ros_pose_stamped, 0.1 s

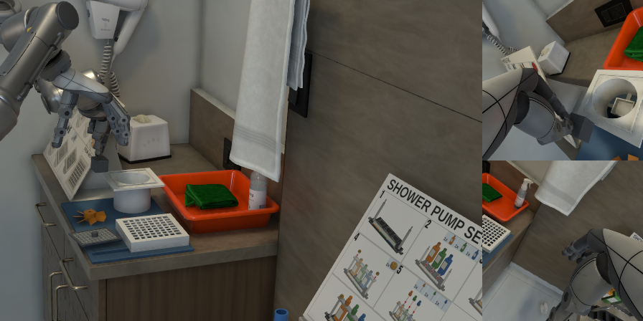R 552 -294 362, 0 0 -100, 100 0 0, 104, tips 9 -10 133, 25 112 135, 7 113 135, -11 113 131. L 670 203 172, -8 15 -99, -52 -85 -9, 0, tips 17 -39 134, 18 -56 135, 7 -49 69, -11 -46 61. Base. Camera 293 -1726 818, 35 88 -32, 93 -35 6
right_pose: {position: {x: 0.5522, y: -0.2940, z: 0.3618}, orientation: {x: -0.707, y: -0.707, z: 0.000, w: 0.001}}
right_gripper: {position: 0.1037}
right_thumb: {thumb_x: 0.0088, thumb_y: -0.0099, thumb_z: 0.1331}
right_index: {index_x: 0.0249, index_y: 0.1122, index_z: 0.1349}
right_middle: {middle_x: 0.0065, middle_y: 0.1127, middle_z: 0.1354}
right_ring: {ring_x: -0.0114, ring_y: 0.1131, ring_z: 0.1314}
left_pose: {position: {x: 0.6704, y: 0.2033, z: 0.1724}, orientation: {x: -0.960, y: 0.268, z: 0.057, w: 0.060}}
left_gripper: {position: 0.0000}
left_thumb: {thumb_x: 0.0168, thumb_y: -0.0395, thumb_z: 0.1337}
left_index: {index_x: 0.0179, index_y: -0.0564, index_z: 0.1348}
left_middle: {middle_x: 0.0068, middle_y: -0.0487, middle_z: 0.0694}
left_ring: {ring_x: -0.0107, ring_y: -0.0464, ring_z: 0.0615}
base: {forward: 0.0000, left: 0.0000, turn_left: 0.000}

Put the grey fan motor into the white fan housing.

right_pose: {position: {x: 0.5534, y: -0.2940, z: 0.3614}, orientation: {x: -0.707, y: -0.707, z: 0.001, w: 0.001}}
left_pose: {position: {x: 0.7159, y: 0.1988, z: 0.1688}, orientation: {x: -0.949, y: 0.297, z: 0.074, w: 0.072}}
left_gripper: {position: 0.0004}
left_thumb: {thumb_x: 0.0172, thumb_y: -0.0489, thumb_z: 0.1307}
left_index: {index_x: 0.0198, index_y: -0.0479, index_z: 0.1312}
left_middle: {middle_x: 0.0068, middle_y: -0.0485, middle_z: 0.0687}
left_ring: {ring_x: -0.0107, ring_y: -0.0465, ring_z: 0.0613}
base: {forward: 0.0000, left: 0.0001, turn_left: 0.000}
